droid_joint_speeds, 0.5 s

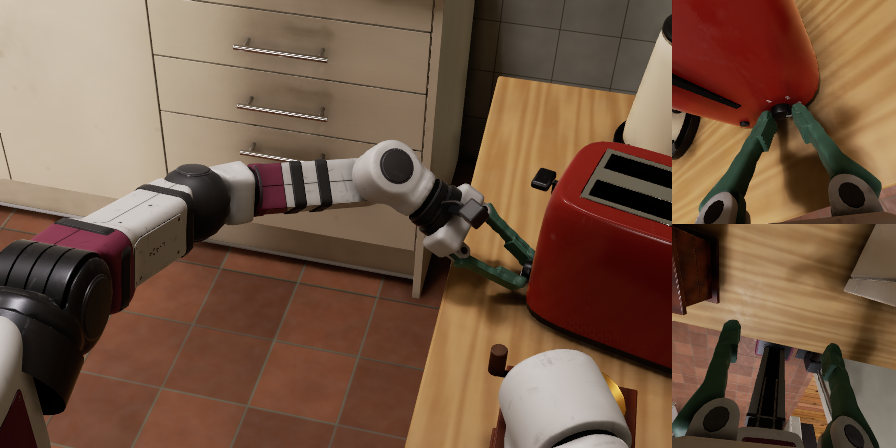R joints 111 -1 4 -156 107 -154, 523 61 207, 0 0 -100, 0 -100 0, 100. L joints 1 70 53 -58 40 -86, 477 608 35, 83 -1 -56, -23 -92 -33, 21. Torso joints 680. Camera 485 -381 934, -18 74 -65, 97 25 1

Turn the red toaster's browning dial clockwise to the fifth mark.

[0.02, 0.00, -0.03, 0.00, -0.02, -0.01, 0.00, -0.26, -0.04, 0.41, -0.12, -0.73, -0.36, 0.88, 0.000]
